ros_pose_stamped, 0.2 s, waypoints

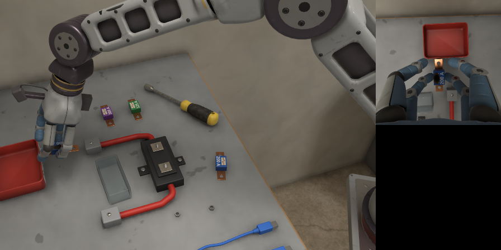R 1046 68 82, 33 22 -92, 54 -84 -1, 40, tips 18 -28 147, 18 28 147, -18 19 149, -18 -17 148. Base. Camera 643 572 715, 16 -69 -70, -97 -23 0
pose: {position: {x: 1.0464, y: 0.0680, z: 0.0824}, orientation: {x: -0.940, y: -0.273, z: -0.194, w: 0.060}}
gripper: {position: 0.0398}
thumb: {thumb_x: 0.0182, thumb_y: -0.0281, thumb_z: 0.1468}
index: {index_x: 0.0184, index_y: 0.0277, index_z: 0.1466}
middle: {middle_x: -0.0184, middle_y: 0.0192, middle_z: 0.1487}
ring: {ring_x: -0.0184, ring_y: -0.0170, ring_z: 0.1483}
base: {forward: 0.0000, left: 0.0000, turn_left: 0.000}

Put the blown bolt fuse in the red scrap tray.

pose: {position: {x: 1.1282, y: 0.1007, z: 0.0813}, orientation: {x: -0.938, y: -0.278, z: -0.200, w: 0.060}}
gripper: {position: 0.0402}
thumb: {thumb_x: 0.0183, thumb_y: -0.0273, thumb_z: 0.1470}
index: {index_x: 0.0184, index_y: 0.0280, index_z: 0.1466}
middle: {middle_x: -0.0184, middle_y: 0.0131, middle_z: 0.1471}
ring: {ring_x: -0.0184, ring_y: -0.0105, ring_z: 0.1462}
base: {forward: -0.0005, left: 0.0001, turn_left: 0.001}
